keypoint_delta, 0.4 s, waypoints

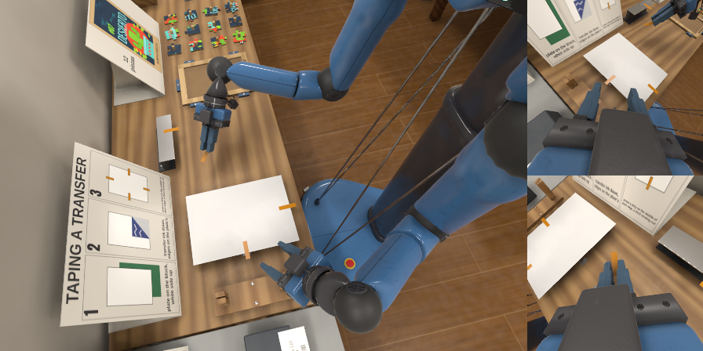R -214 783 506, -26 70 -67, -91 5 41, 11. L -12 690 152, -59 64 49, 65 0 76, 50. Base. Camera 883, -5 89 46, 100 6 0

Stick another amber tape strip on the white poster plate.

R512509454571486488574485461 L508496500493500497498500493 B500500500
